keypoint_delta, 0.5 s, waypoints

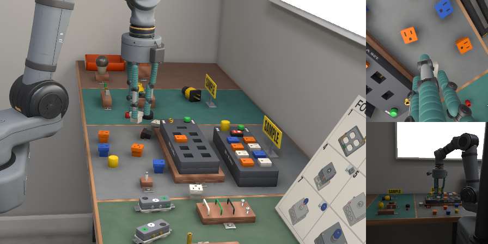R -82 500 1427, 0 100 0, -96 0 -26, 33. Base. Camera 1425, 3 34 94, 100 -7 0

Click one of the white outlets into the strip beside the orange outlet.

R546500486474500518523500483 B500500500
